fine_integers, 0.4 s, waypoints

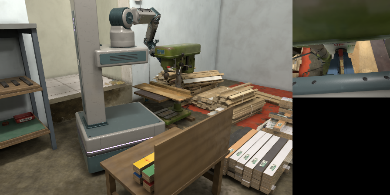R 514 352 526, 21 -67 -71, -95 -30 0, 9. Base. Camera -357 -1255 831, 39 86 -33, 91 -42 -1
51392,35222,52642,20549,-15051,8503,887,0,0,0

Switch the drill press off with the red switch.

47813,37820,56250,20529,-14942,8648,5104,-15,0,-6
